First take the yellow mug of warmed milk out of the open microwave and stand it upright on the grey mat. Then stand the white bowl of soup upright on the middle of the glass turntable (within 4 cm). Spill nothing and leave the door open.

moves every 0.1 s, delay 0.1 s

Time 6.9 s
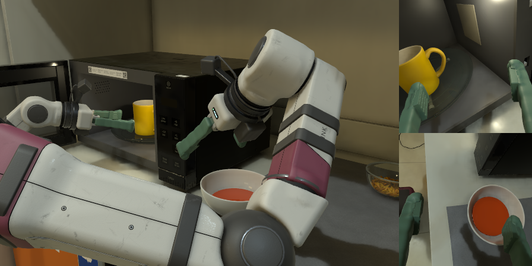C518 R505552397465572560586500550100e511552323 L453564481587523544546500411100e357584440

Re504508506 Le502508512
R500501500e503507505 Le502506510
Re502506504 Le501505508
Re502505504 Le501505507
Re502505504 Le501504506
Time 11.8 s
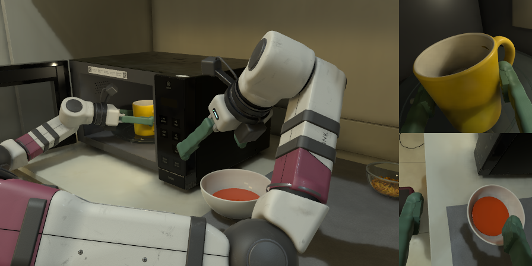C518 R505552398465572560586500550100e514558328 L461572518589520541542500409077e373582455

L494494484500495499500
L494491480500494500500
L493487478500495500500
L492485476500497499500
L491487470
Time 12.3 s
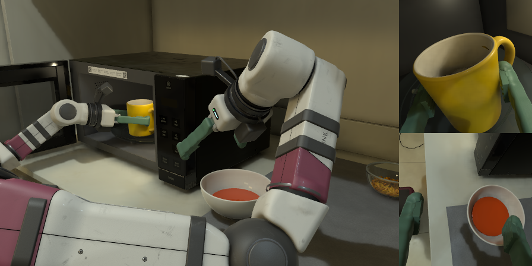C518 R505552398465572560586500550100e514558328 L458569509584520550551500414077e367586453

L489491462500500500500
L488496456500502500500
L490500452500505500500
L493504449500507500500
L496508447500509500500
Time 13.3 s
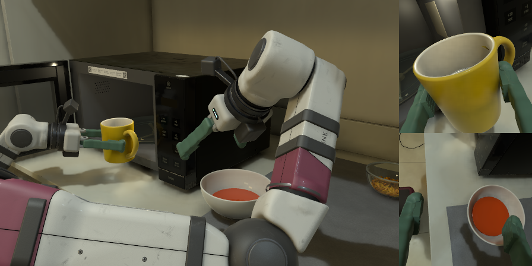C518 R505552397465572560586500550100e514558328 L452572461592519534534501406077e357602437

L519515457500513500500
L519513462500512500500
L518511466500511499500
L516509473500510499500
L513507480500507500500
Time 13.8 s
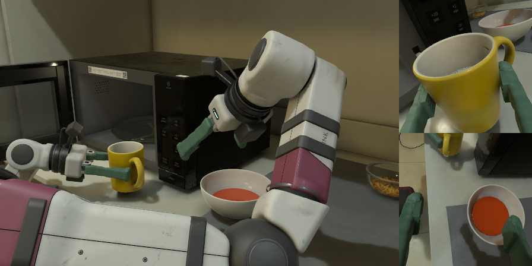C518 R505552397465572560586500550100e514558328 L461580439597519514514500401077e372614413

L509504488499505500500
L503501494
hold
hold
hold
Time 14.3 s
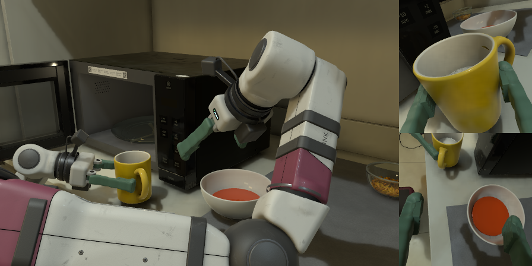C518 R505552397465572560586500550100e514558328 L465583433598519507507500400077e376614406

hold
R493502504 L500501500
R486505509 L500503500
R477508515 L499504500
R470511520 L499504500
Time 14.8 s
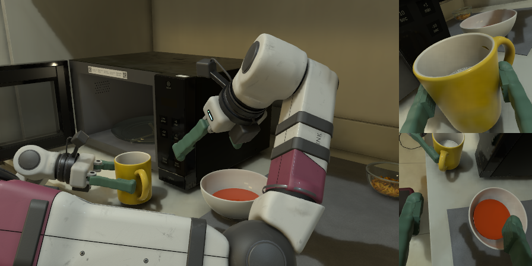C518 R503553399465572560586500550100e514560330 L465584433598519507507500400077e376614405

R464514523 L499503500
R462516525 L500504500500500500523
R463517525
R464517525
R467517524 L499501499500500500500
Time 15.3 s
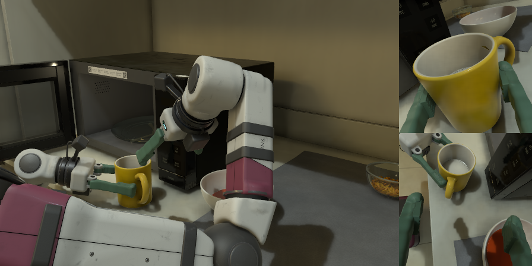C518 R484561412465572560587500550100e507571347 L465585434598519507507500400077e376615403

R471515521
R478512516 L500500500
R485509511499500500500
R493505505
hold
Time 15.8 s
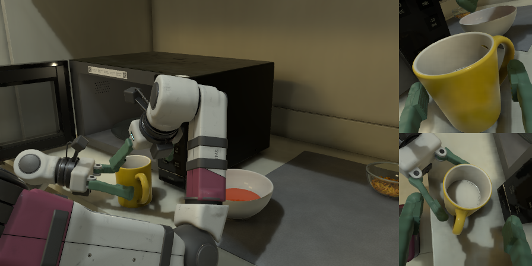C518 R470569423465572559587500550100e495580361 L465586433598519507507500400100e376615403

hold
hold
hold
L493500497
L486500494501501502500
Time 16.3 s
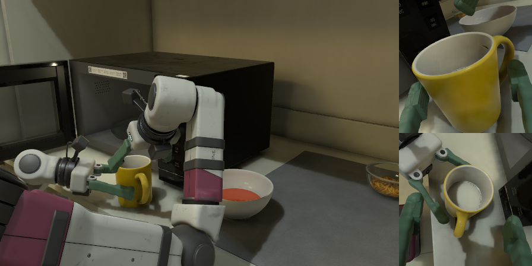C518 R470569423465573559587501550100e495581362 L465586433598519507507500400100e376615403

L480499494503503504500
R499500501 L476498495505505505500
R498504504 L475495499507507506500
R496509507500500499500 L476493502508509507500
R493515511 L480492504509510508500
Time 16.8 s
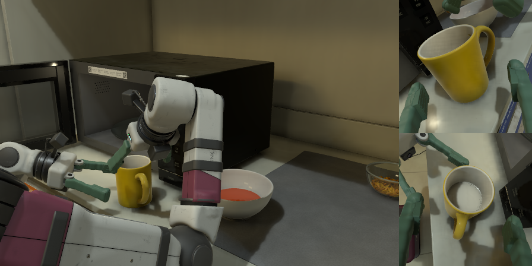C518 R469571424465573559587500550100e494581362 L453584431596527501498509400100e365614412

R492518514499500499500 L483491506510510508500
R492519514 L485491507510510508500
R492518513 L486491508510510508500
R493516511 L488491508509510507500
R494513510 L490492507508508506500
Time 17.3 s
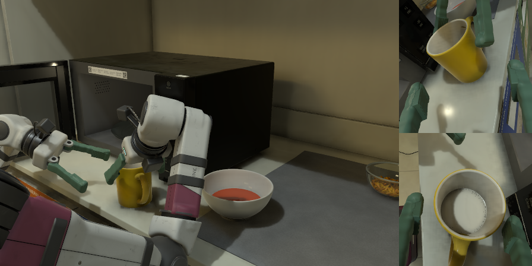C518 R465580432466574559586500550100e485588366 L444579435590542489477526406100e355602437

R495511508 L493494506506506504500
R496509506 L496496504504504502500
R498505503 L498498502502502501500
hold
hold
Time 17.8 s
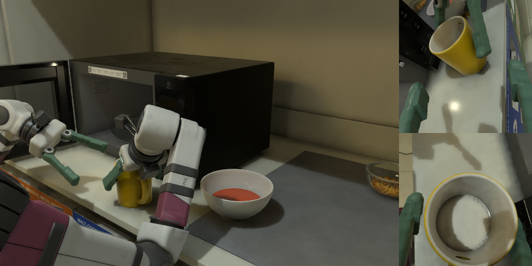C518 R463585435466574559586500550100e479592367 L441577437586548485467531411100e353594445

hold
R500500500499500500460
R500500500499500500460
R500500500500500500460
hold
R500499500500500500460
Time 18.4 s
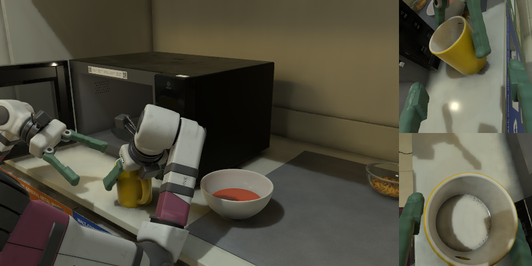C518 R463585435466574558586500550096e479592367 L441577437586548485467531411100e353594445

R500499500500500500460
R500500500500500500490
R500500500500500500490
R500500500500500500490
hold
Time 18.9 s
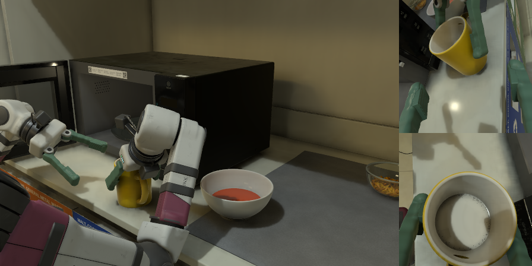C518 R463585435466574558586500550087e479592367 L441577437586548485467531411100e353594445

R501497500500500500490
R501492499500500500490 L500500500
R501489498501500499490
R501487497501500499490
R502488497500501500490
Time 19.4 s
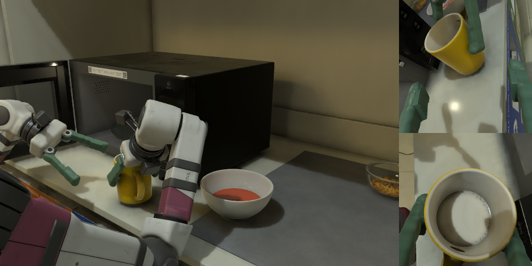C518 R463582435466574558586500550082e481590367 L441577438586548485467531411100e353594445

R501493498
hold
hold
hold
hold
